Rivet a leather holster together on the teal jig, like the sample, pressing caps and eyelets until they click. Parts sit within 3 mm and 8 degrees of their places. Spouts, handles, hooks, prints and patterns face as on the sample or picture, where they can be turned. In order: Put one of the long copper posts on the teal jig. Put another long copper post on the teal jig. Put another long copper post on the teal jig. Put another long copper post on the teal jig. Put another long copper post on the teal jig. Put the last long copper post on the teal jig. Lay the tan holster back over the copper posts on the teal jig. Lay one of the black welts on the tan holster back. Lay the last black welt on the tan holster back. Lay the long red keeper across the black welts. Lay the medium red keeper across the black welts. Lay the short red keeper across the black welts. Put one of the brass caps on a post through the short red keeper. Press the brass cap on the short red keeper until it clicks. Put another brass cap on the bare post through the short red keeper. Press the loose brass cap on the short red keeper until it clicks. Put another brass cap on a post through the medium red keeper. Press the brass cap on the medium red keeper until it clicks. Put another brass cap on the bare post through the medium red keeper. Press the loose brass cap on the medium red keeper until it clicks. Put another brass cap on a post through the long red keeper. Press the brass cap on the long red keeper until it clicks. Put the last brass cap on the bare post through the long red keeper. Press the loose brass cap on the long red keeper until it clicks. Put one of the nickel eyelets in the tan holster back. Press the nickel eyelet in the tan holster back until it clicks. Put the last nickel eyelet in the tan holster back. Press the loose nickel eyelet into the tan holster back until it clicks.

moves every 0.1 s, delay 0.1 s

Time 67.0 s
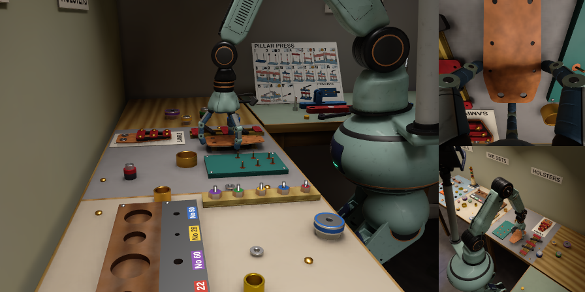C519 R500586510500600500461500408105t500439647i553531646m448530647e545449510

Rt500498500i498498500
Rt500502501i494496501m507496500
Rt500507501i489494501m511494500
Rm510494500
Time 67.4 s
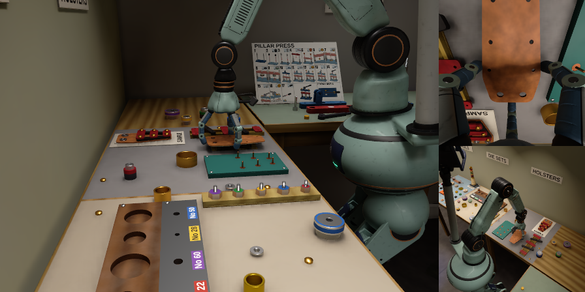C519 R500586510500600500461500408102t500439647i551530647m451528647e545449510

Rt500511500i488493500m511493500
hold
Ri489492500
Rt500509500
R500499500i489491500
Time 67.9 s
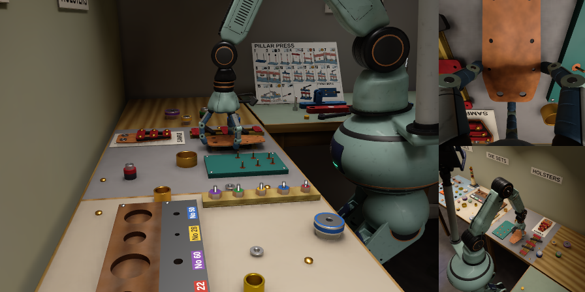C519 R500586510500600500461500408101t500439647i550530647m451527647e545449510

R500496500
R500491499
R501484494
R502479487i490490500m509494499
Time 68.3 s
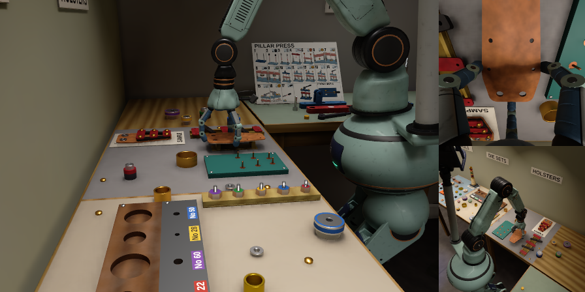C519 R500582509500600500462500408101t500439647i551530647m452527647e548446509

R504479473
R506484459
R506492452
R505498450
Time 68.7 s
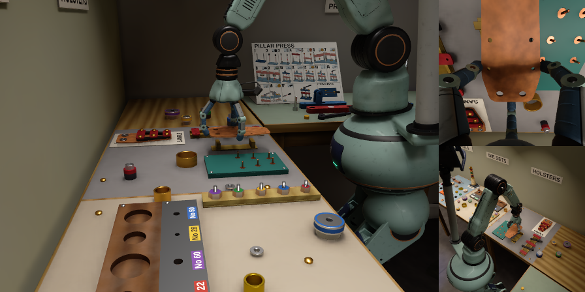C519 R503575493499600501462500408101t500438647i551529647m452527647e554442502

R505505451t500509500i490492500m507495500
R505510456
R504515469499501500500i491492500
R503517483t500509500m506495500
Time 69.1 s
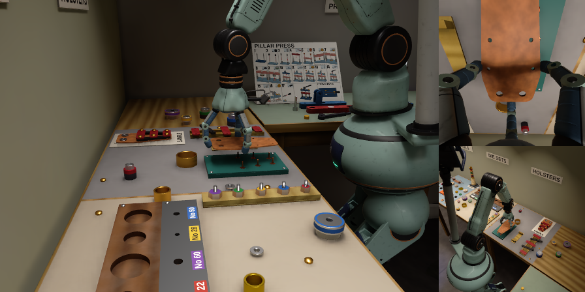C519 R505579475500600501461501408101t500438647i551529647m452527647e551445494

R501512494
R500506499i492492500
R500502500
R500501500
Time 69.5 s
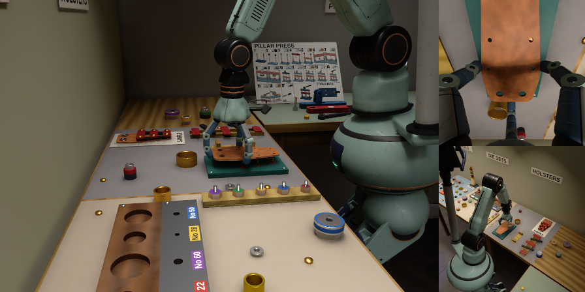C519 R505583473500600500461500408101t500438647i552528647m452526647e549447492

hold
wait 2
R499501500t500508501m505496500
R498502499500500499500
R498502498
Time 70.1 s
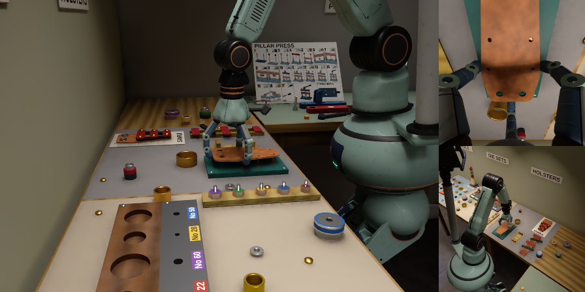C519 R505583473500600500461500408101t500437647i552528647m452526647e548448492

R498502499t500511500i491492500m507495500
R499502500t500512500i490491500m507494500
R500503500
R501504500t500510500
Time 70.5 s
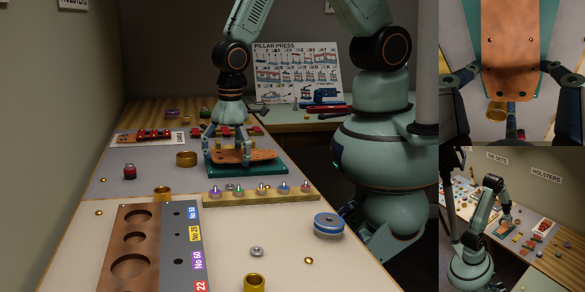C519 R504584473500600500461500408101t500438647i552528647m451526647e547448492

R501504500
R500504500
R500504500t500507500i493493500m505496500
R500503500t500502500i498498500m502499500
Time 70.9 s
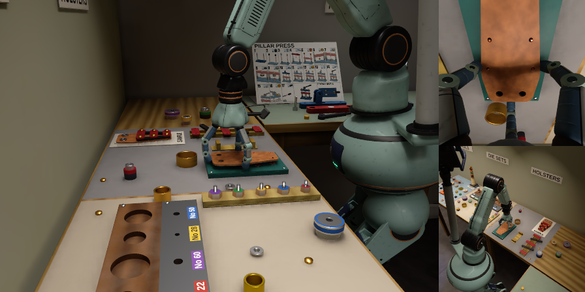C519 R505586473500600500461500408101t500438646i552528647m451526647e546449491

Rt500499500i501501500m499501500
Rt500497500i503502500m497502500
Rt500495500i504503500m495502500
Rt500495500i506504500m492506500
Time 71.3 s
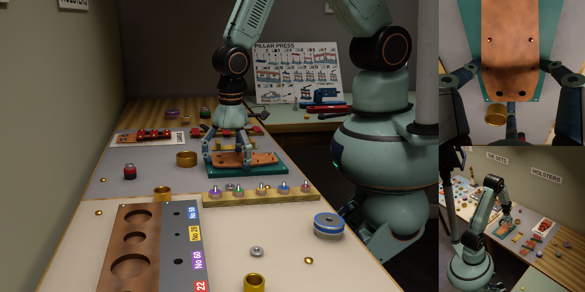C519 R505587473500600500461500408108t500434646i554530647m449527647e546450491

Rt500499500i503503500
Rm496504500
Rt500502500
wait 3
R500493500t500507501i495498500m504498500
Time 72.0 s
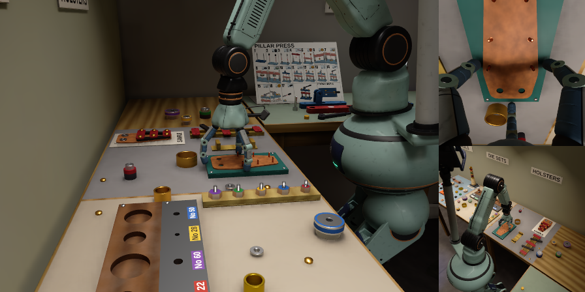C519 R505587473500600500461500408116t500434646i557533647m443532647e546450491

R500486502t500512501i490495500m510495500
R501480510500502500500t500511500i490495500
R502477518500505500500t500507500i490494500m510495500
R502481526500510500500t500504500i490494500m510494500
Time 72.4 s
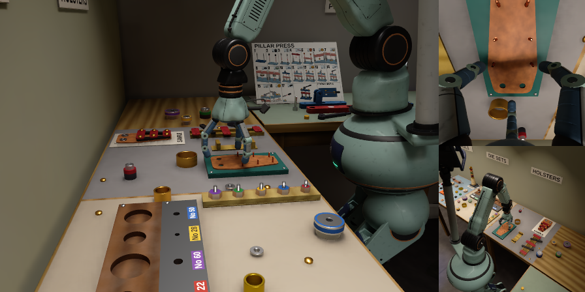C519 R505580476500600500459500409096t500445647i548528647m451528647e552444495

R502488532500514499500t500503500i490494500m510494500
R503494535500516499500t500505500i490494500m510494500
R503498535500518500500t500507500i490494500m510494500
R503500535501518500500t500510500i489494500m511494500
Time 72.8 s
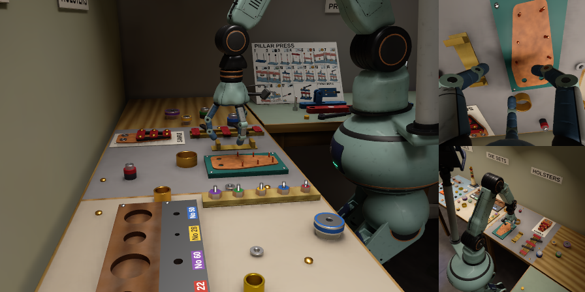C519 R506575490501600499440500420075t500449647i537522647m462522647e555441502

R503500535501518500500t500512500i489494500m511494500
R503500535501517500500t500512500i489494500m511494500
R503500535500517500500t500513500i495497500m507496500
R503500535500518500500t500513500i495497500m505497500
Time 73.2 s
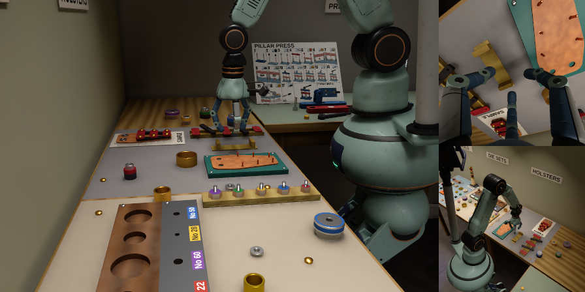C519 R507575505501600500421500439047t500463647i525515647m475515647e556440508

R503500536501518500500t500502499i497498499m503498499
R503500536501518500500t500504498i491494497m509495497
R503500536501518500500t500503499i498498499m503498499
R503500535501517500500t500509499i494497498m506496498
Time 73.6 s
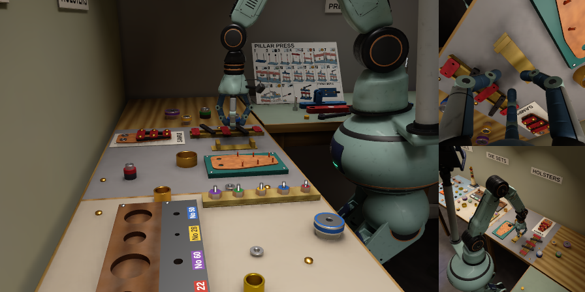C519 R508575521500600499407500464032t500471646i519511646m481511646e557440515

R503500535500517500500t500511497i492495496m508495496
R503500535500518500500t500502501i502502501m497502501
R503500535501518500500m495503502
R503501535501517500500
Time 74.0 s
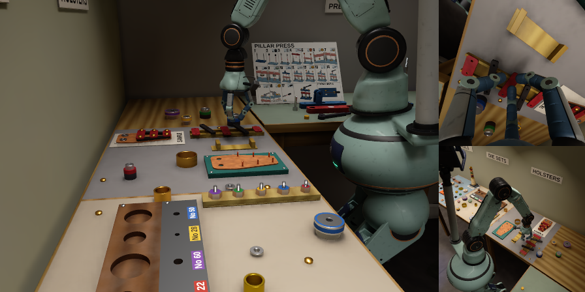C519 R509575537500600499400500490021t500479645i515509644m485509644e557441521

R503502535500517500500
R503506534500514500500
R503510532501511500500
R502515523501506500500
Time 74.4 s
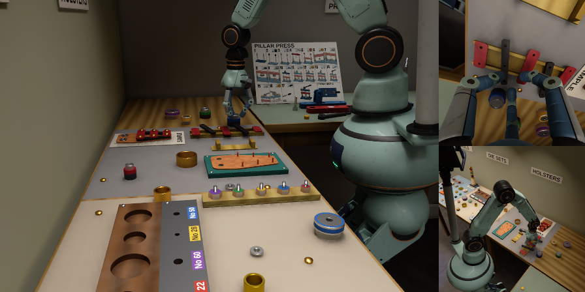C519 R510577552500600499401500513030t500477647i520512646m480511646e555444529

R501517514501502500500
R500513506
R500506501
R500501500500500500500
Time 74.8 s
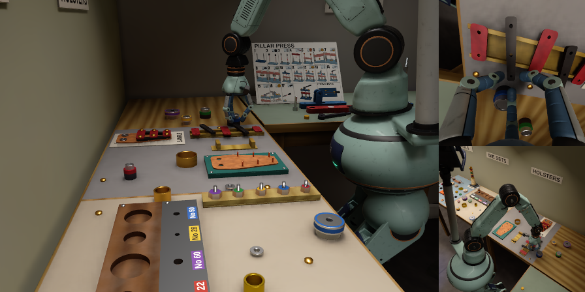C519 R511583558500600500401500517030t500477647i520512646m480511646e552448532

R500500500
hold
hold
hold
R501503499
